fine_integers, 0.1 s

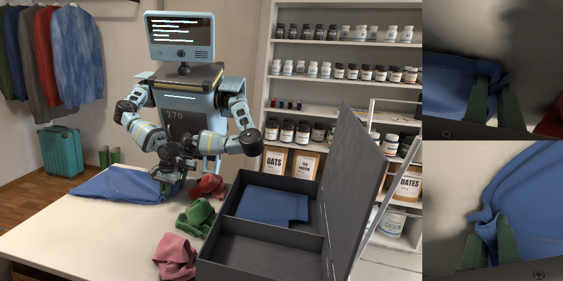R 495 89 817, 12 -6 -99, -4 -100 5, 12. L 369 104 819, 44 -5 -90, 3 100 -4, 12. Base. Camera 1412 605 1467, -89 -30 -35, -33 94 4
49469,8887,81653,30792,-596,1884,1168,36912,10364,81889,225,26864,-646,1192,0,0,0

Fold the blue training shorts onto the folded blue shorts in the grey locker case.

49586,8292,81353,30781,-609,1894,568,36830,9761,81589,225,26864,-646,592,0,-4,-3
